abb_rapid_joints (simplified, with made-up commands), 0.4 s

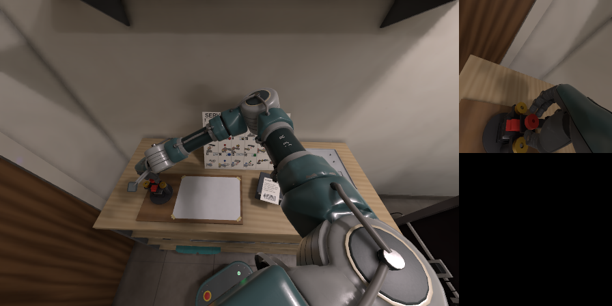R joints 87 23 -110 99 43 -45 66, 556 80 152, 6 3 -100, 83 56 7, 30, tips 15 25 124, 23 70 125, 6 69 125, -10 39 64, -21 39 58. Torso joints 784. Base. Head -29 50. Camera 122 -41 701, 56 -31 -77, -49 -87 0
MoveAbsJ [86.5,23.1,-110.4,98.6,43.1,-44.7,66.2], v10, fine, tool0;
g_MoveTo 29.6;
Set_thumb [14.6,24.9,123.7];
Set_index [23.4,69.7,125.2];
Set_middle [6.2,69.3,125.1];
Set_ring [-9.6,39.2,63.6];
Set_little [-21.2,38.9,58.0];
Set_torso [784.1];
Set_base [0.0,0.0,0.0];
Set_head [-29.1,49.9];

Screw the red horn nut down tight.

MoveAbsJ [97.0,21.3,-123.7,91.5,83.5,-18.7,17.5], v150, fine, tool0;
g_MoveTo 29.9;
Set_thumb [14.7,25.1,123.8];
Set_index [23.4,69.7,125.0];
Set_middle [6.2,69.2,125.0];
Set_ring [-9.7,40.3,65.1];
Set_little [-20.8,38.7,59.3];
Set_torso [777.1];
Set_base [0.1,0.1,0.0];
Set_head [-29.0,50.0];
